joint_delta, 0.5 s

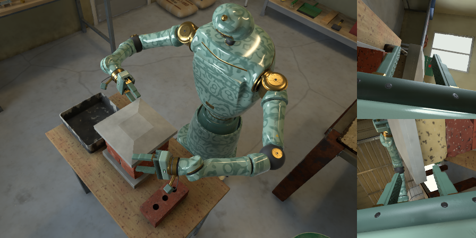R joints 57 55 -36 104 -70 70 8, 531 -159 945, 8 96 -26, 0 -26 -97, 58. L joints 91 40 -79 81 -56 22 24, 726 87 945, 56 -80 -21, 1 -25 97, 58. Torso joints 183. Base. Camera 981 447 1762, -49 -39 -78, -70 71 9

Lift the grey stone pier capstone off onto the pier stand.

R502482490500492489508500 L500475498475498497499500 B500500500
